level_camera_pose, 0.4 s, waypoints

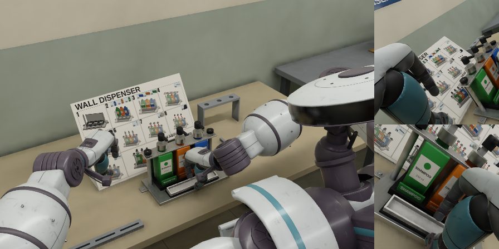R 7 834 1020, -12 97 21, -50 -24 83, 12, tips 22 36 153, 23 82 155, 9 56 79. L -222 657 885, 10 86 50, -18 51 -84, 19, tips 22 -31 153, 23 -85 155, 9 -54 93. Base. Camera 1671, -1 52 85, 100 2 0
R502709505488597521450476583012t500500500i500500500m500500500 L444664471510586550482551416019t500500500i500500500m500500500 B500500500

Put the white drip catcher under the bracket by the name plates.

R502709505488597520450476583010t500501500 Lt500499500i499500499m500500499
